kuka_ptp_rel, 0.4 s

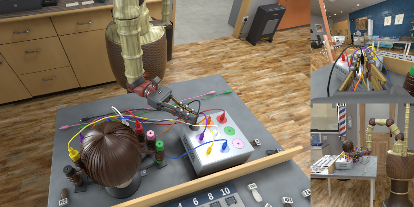R joints 10 36 41 101 133 87 1, 663 100 153, 79 61 -3, 61 -79 1, 12. Torso joints 232. Base. Camera 1037 -115 674, -66 14 -74, 23 97 -2

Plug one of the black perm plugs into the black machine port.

PTP_REL {A1 0.01, A2 1.34, A3 -1.98, A4 1.16, A5 0.01, A6 0.33, A7 -0.37}
GRIP(0.2)
